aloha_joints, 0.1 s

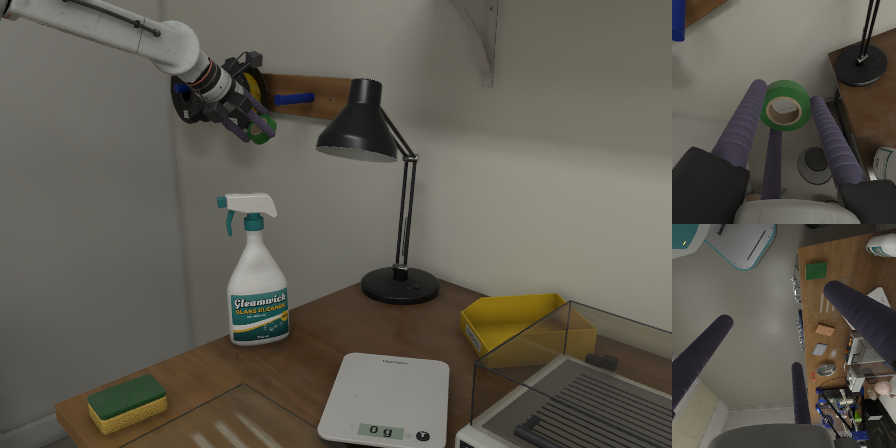R joints 151 6 78 66 93 142 -171, 430 67 519, 0 0 -100, 0 100 0, 116. L joints 151 -10 -49 98 25 -25 -173, 607 652 342, 40 65 -64, 76 -63 -17, 58. Torso joints 605. Camera 946 -500 520, -15 94 -31, 99 15 -1
[2.644, -0.179, -0.852, 1.713, 0.431, -0.440, -3.013, 0.50, 2.635, 0.107, 1.364, 1.160, 1.620, 2.477, -2.980, 1.00, 0.605]

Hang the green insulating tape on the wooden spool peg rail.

[2.684, -0.117, -0.841, 1.807, 0.207, -0.130, -3.001, 0.42, 2.635, 0.108, 1.364, 1.160, 1.620, 2.477, -2.981, 1.00, 0.605]
